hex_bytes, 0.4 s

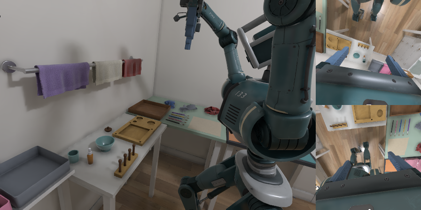R 157 -7 869, 0 100 0, 24 0 97, 110. L 101 -45 556, 0 100 0, -24 0 -97, 110. Base. Camera 586, 4 36 93, 99 -10 0

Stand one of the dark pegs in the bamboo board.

800800800800800800000800800800800800800000D8D8F072D
